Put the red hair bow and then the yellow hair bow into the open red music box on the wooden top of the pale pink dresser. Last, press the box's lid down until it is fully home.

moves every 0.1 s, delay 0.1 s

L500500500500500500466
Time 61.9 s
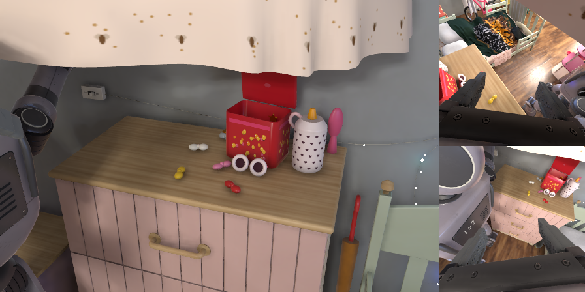C527 R421560376509558581594469512094e394588296 L454562502536567435411503454094e386578542

L505508499500499500500
L514520498500498500500
L522531497500496501500
L528539497500495501500
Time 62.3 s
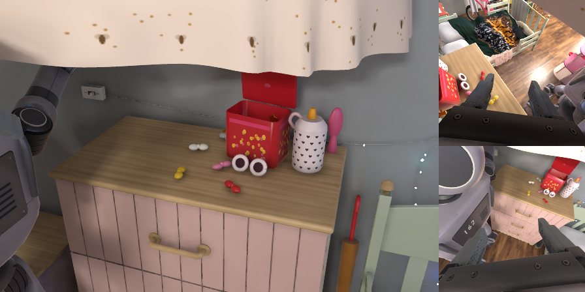C527 R421560376509558581594469512094e394588296 L461572501538567436413502451060e387582544

L530543497501495501500
L531545496501495501500
L531545496500494501500
L531544496500494501500
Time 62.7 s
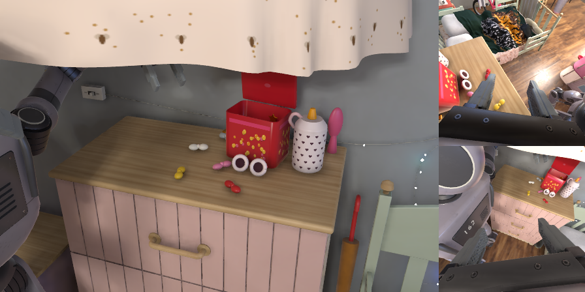C527 R421560376509558581594469512094e394588296 L474589499541568440417502445060e389587545

L531544497501494501500
L531544497501494501500
L531544496500495501500
L531544496500495501500
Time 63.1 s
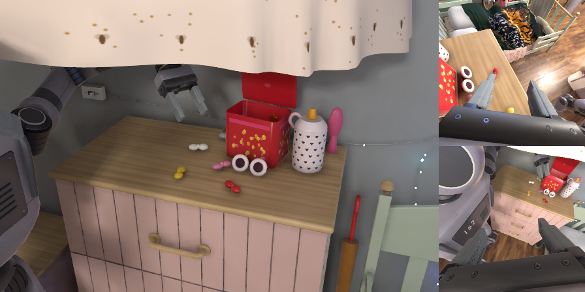C527 R421560376509558581594469512094e394588296 L487608498545569444421501438060e394588545

L531544497501494501500
L531543497501494501500
L528539497501495501500
L524533498500495501500
